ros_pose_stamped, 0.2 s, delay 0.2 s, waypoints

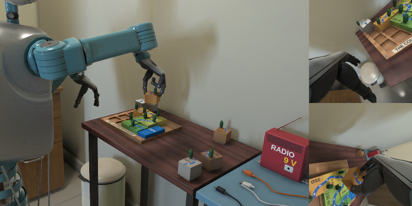R 560 -236 154, -30 -12 -95, 38 -92 0, 30, tips 15 15 124, 15 77 125, 7 44 63. L 435 44 58, -17 0 -99, -99 0 17, 96, tips 15 12 123, 21 -106 124, 4 -106 125. Base. Camera -431 -1051 559, 73 60 -33, 64 -76 5
right_pose: {position: {x: 0.5598, y: -0.2357, z: 0.1542}, orientation: {x: 0.967, y: 0.193, z: -0.162, w: 0.031}}
right_gripper: {position: 0.0303}
right_thumb: {thumb_x: 0.0150, thumb_y: 0.0151, thumb_z: 0.1243}
right_index: {index_x: 0.0149, index_y: 0.0766, index_z: 0.1254}
right_middle: {middle_x: 0.0066, middle_y: 0.0441, middle_z: 0.0631}
left_pose: {position: {x: 0.4352, y: 0.0437, z: 0.0576}, orientation: {x: 0.705, y: -0.704, z: -0.062, w: 0.061}}
left_gripper: {position: 0.0960}
left_thumb: {thumb_x: 0.0152, thumb_y: 0.0120, thumb_z: 0.1231}
left_index: {index_x: 0.0212, index_y: -0.1056, index_z: 0.1242}
left_middle: {middle_x: 0.0041, middle_y: -0.1062, middle_z: 0.1253}
base: {forward: 0.0000, left: 0.0000, turn_left: 0.000}

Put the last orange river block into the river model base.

right_pose: {position: {x: 0.5293, y: -0.1583, z: 0.1345}, orientation: {x: 0.986, y: -0.037, z: -0.163, w: -0.007}}
right_gripper: {position: 0.0155}
right_thumb: {thumb_x: 0.0160, thumb_y: 0.0312, thumb_z: 0.1221}
right_index: {index_x: 0.0162, index_y: 0.0607, index_z: 0.1230}
right_middle: {middle_x: 0.0066, middle_y: 0.0449, middle_z: 0.0626}
left_pose: {position: {x: 0.4360, y: 0.0432, z: 0.0580}, orientation: {x: 0.705, y: -0.705, z: -0.058, w: 0.060}}
base: {forward: 0.0006, left: -0.0002, turn_left: 0.000}
